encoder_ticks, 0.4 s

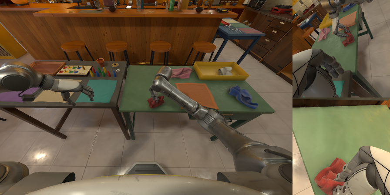R joints 41 23 -41 109 42 -104 31, 569 -69 861, -33 -20 -92, 78 49 -39, 3, tips 16 37 136, 25 55 136, 7 57 136, -11 52 130. L joints 47 106 -55 138 107 -37 -20, 451 342 1003, 0 1 -100, -50 87 0, 71, tips 12 -8 134, 25 -94 136, 6 -95 135, -12 -95 131. Torso joints 721. Base. Head 0 50. Camera 132 2 1415, 64 0 -77, 0 -100 0
2512,2306,1580,3288,2521,865,2400,3,16,37,136,25,55,136,7,57,136,-11,52,130,2585,3249,1423,3618,3266,1625,1821,71,12,-8,134,25,-94,136,6,-95,135,-12,-95,131,721,0,0,2048,2047,2616

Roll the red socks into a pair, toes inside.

2653,2297,1488,3100,2698,840,2402,0,19,61,128,23,43,132,6,50,132,-11,52,131,2585,3251,1424,3618,3269,1625,1819,71,11,-8,134,25,-95,135,6,-94,135,-12,-95,131,720,0,0,2048,2047,2616
